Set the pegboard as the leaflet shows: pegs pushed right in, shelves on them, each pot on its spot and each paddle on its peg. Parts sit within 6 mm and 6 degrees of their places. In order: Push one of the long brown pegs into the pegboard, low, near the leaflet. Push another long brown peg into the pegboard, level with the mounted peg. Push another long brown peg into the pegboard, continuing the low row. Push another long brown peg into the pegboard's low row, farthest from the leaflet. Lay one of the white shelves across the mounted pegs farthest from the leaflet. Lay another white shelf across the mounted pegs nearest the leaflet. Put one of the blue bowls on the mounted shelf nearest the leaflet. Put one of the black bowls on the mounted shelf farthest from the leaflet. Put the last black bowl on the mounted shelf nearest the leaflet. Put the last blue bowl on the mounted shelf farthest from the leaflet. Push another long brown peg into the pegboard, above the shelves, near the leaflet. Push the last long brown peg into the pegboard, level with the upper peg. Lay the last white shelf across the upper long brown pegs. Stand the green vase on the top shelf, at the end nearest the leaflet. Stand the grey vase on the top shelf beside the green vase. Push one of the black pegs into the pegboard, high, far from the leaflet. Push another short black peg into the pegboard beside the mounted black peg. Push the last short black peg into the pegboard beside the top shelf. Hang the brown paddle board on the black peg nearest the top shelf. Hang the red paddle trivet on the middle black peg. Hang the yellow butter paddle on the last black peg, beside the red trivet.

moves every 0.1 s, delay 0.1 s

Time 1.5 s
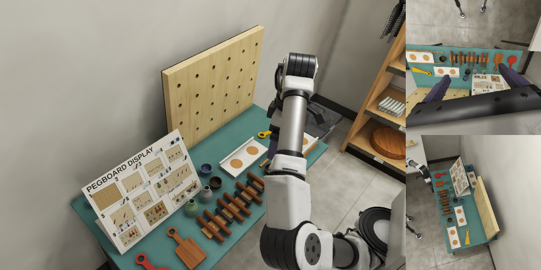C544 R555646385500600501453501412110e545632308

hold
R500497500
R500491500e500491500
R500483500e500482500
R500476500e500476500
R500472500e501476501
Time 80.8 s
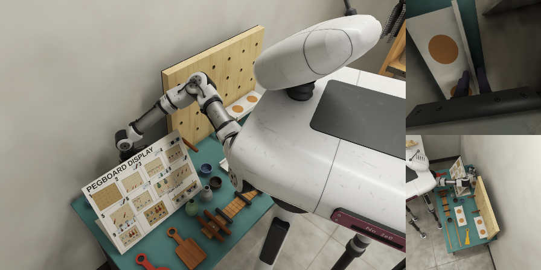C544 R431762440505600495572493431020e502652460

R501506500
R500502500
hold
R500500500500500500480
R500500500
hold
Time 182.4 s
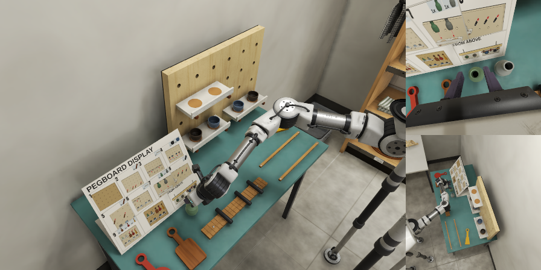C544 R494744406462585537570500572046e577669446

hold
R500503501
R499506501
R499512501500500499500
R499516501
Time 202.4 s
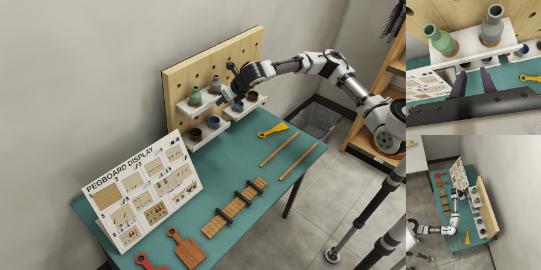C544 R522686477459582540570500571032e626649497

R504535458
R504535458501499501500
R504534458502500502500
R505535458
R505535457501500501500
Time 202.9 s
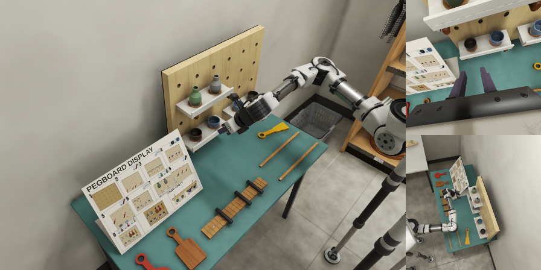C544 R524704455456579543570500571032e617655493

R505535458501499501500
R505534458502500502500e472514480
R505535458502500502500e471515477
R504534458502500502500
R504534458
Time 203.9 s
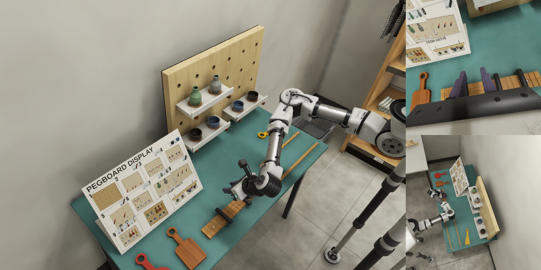C544 R529740411452574547570500571032e589675469

R504532461502500502500
R504527466
R503519475
R502512485
R501506493
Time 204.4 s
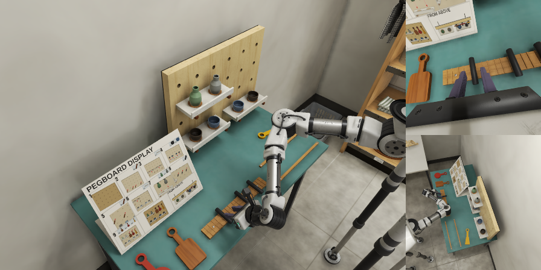C544 R531754394450571549570500572032e581686451

hold
hold
hold
R500503501501500501500e499497498
R499508501
R499515500
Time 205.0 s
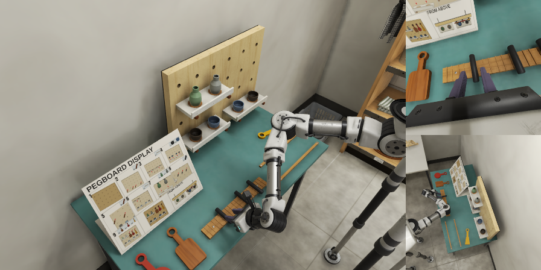C544 R532755393450571550570500572032e581687450

R499520500
R500521500
R500518500
R500512500
R500507500
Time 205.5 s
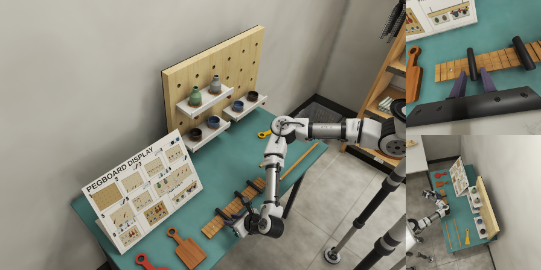C544 R531765394449571550570500572032e581691448

R500503500
hold
hold
R500500500500500500468
hold
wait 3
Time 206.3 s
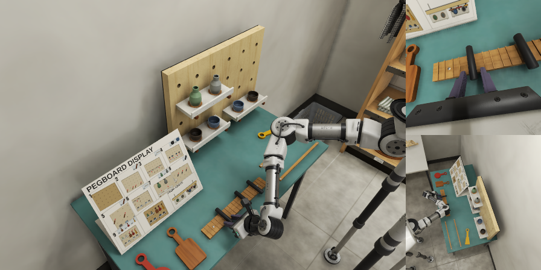C544 R531766394449571550570500572026e581692447

hold
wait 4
R500496500
R500491501
R502483506
R505477512
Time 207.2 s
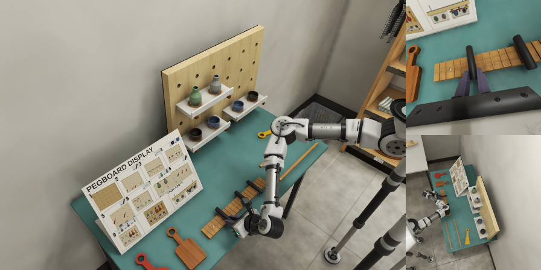C544 R531764394449571550570500572017e581691448

R509473523
R512472534e512478535
R515473542
R516474546
R517474548
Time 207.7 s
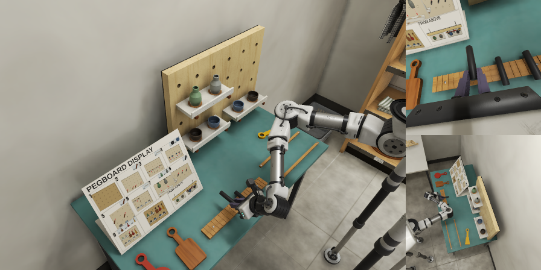C544 R536751407449571549570500572017e586682463

R517474548
R517474548
R517474548e538472538
R517474548e543469536
R517474548
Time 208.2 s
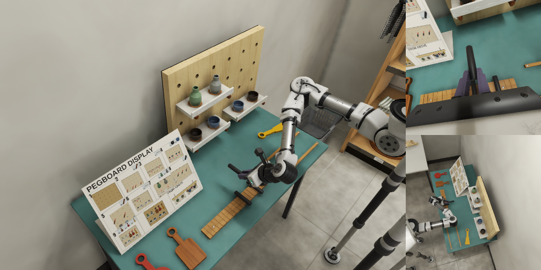C544 R545737432449571549570500572017e604669485

R517474548
R518474548
R518474548
R517474548
R517474548
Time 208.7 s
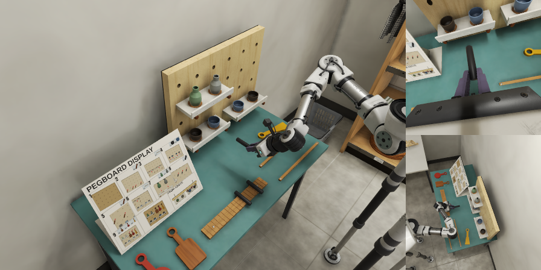C544 R554724457449571549570500572017e632655500

R517474548
R517474548
R517473548e559478497
R517473548
R518474548
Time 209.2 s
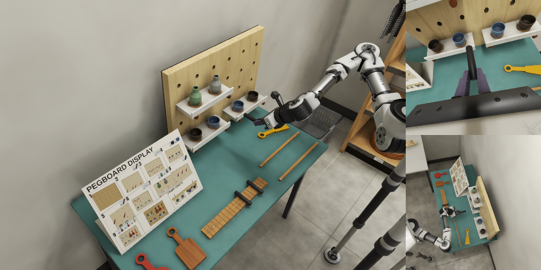C544 R562710482449571549570500572017e664644503

R518474548
R517474548e544506492
R517473548e539510492
R517474548e533504490
R517474548e527496488
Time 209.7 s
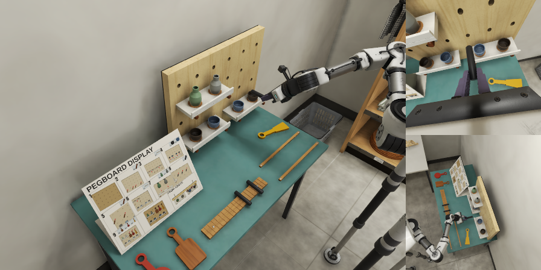C544 R571696507449571549570501572017e689642499

R517474547e523495489
R517474547e518495490
R517473547e514497492
R517474547
R516474547
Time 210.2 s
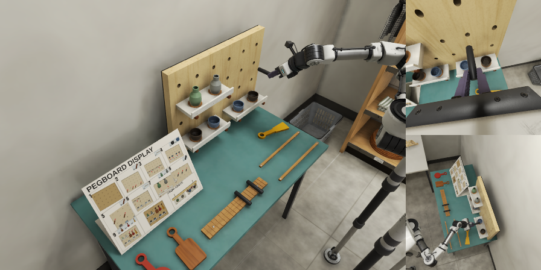C544 R580682532449571549570501571017e701640493

R514477546
R510479543
R502486536e489499505
R494493528
R491498518
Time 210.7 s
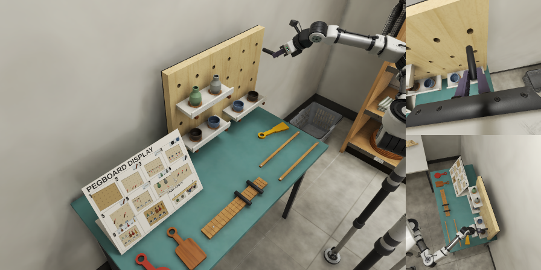C544 R586671555449571549570501572017e700641494

R493501510
R496501505
hold
hold
hold
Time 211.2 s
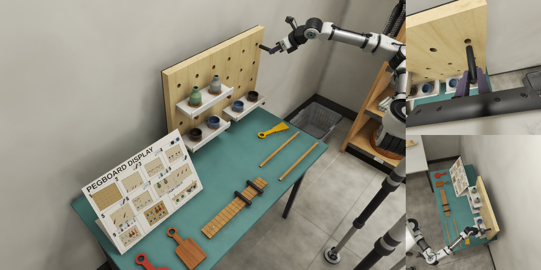C544 R583671560449570549570501571017e696642496

hold
R498500501
R497500503
R496500504
R496500504
R496500504
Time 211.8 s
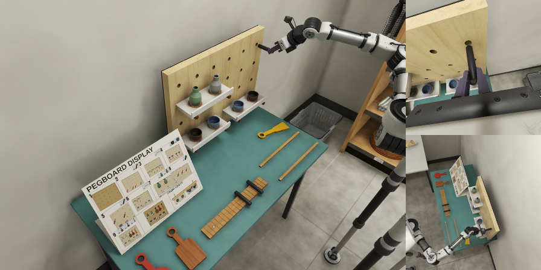C544 R581671561449570549570501571017e695642497

R496500504
R496500504
R495500504
R496500504
R496500504
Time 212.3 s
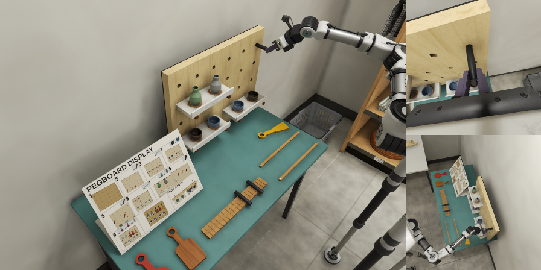C544 R579671563449570549570501571017e692642498

R496500505
R495500505
R496500504
R496500504
R496500504
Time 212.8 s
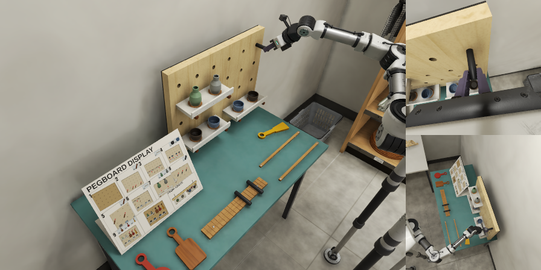C544 R577671566449570549570501571017e689643499

R495500504
R496500504e493498502
R496500504e494497501
R496500504
R495500504
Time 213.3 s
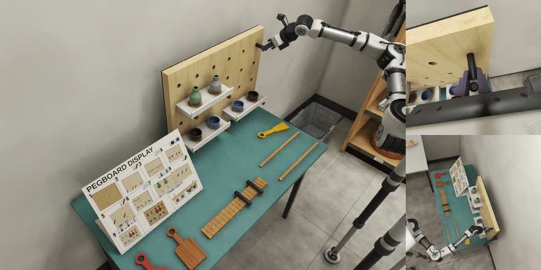C544 R575671568449570549570501571017e686643500

R495500505
R495500504
R496500504
R497500503
R500500500
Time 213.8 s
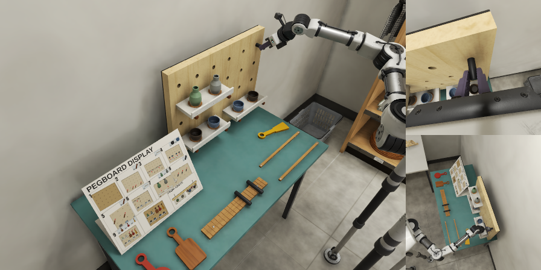C544 R573671570449571549570501571017e683643501

hold
hold
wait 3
R500500500500500500515
hold
hold
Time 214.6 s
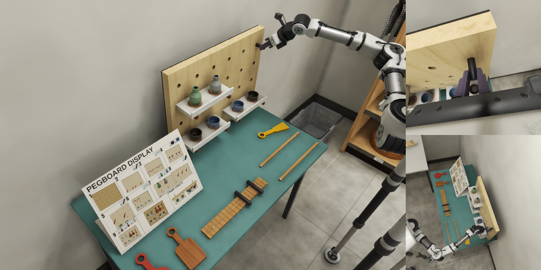C544 R573671570449570549570501571017e683643501

hold
hold
hold
R502497498
R504493496
R507488491
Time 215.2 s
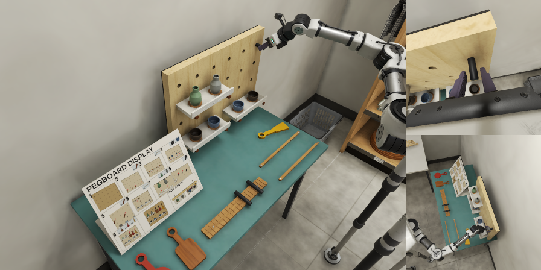C544 R573671569449570549570501571032e684643501

R508487485
R506494476
R502504468e513492493
R498516460500500499500e511493494
R494524454e509497496
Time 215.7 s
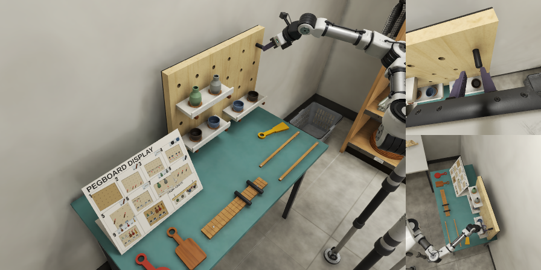C544 R576668560449570550570501571032e690640498

R492529452e506500498
R492530452e503500499
R491530452e499502501
R491530451e496502502
R491531451e492504504
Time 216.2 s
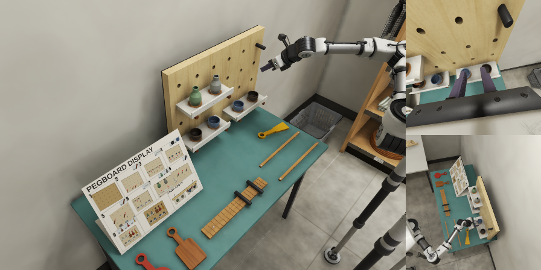C544 R572681535450571550570500571032e692639497

R492530451e488505506
R492530451e484507508
R492529452e479507508
R491529452
R491529452
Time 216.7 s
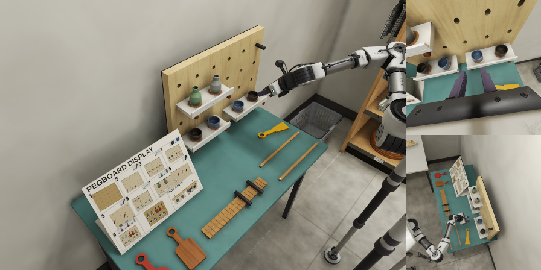C544 R568697509450571550570500571032e686642500

R491529451
R492530451
R492530451
R491529452
R491529451
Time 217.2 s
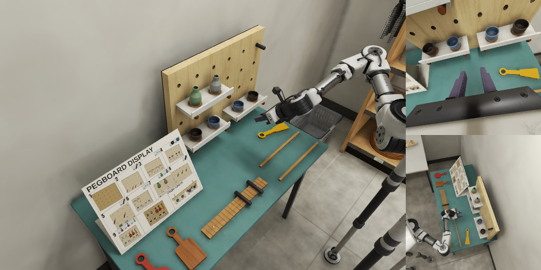C544 R564712484450571549570500571032e667649505

R491530451
R492530451
R492529451
R491529451
R491529452
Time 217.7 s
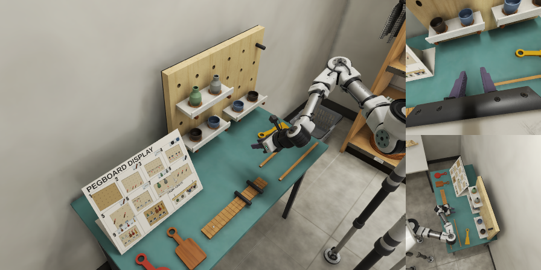C544 R560728458450571549570500571032e637662503

R491529452499499500500
R492529451
R492529450
R491529451
R492528455
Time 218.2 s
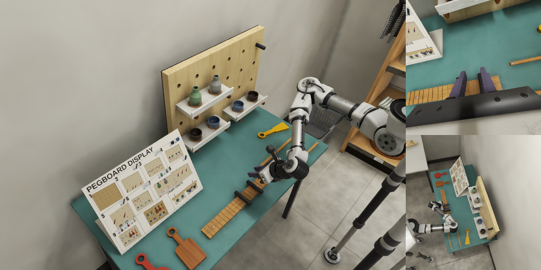C544 R556743433450571549569500572032e610678489

R493524460e467518463
R495518470e472501470
R497511481e482497480
R499505491e492498491
Re499502498
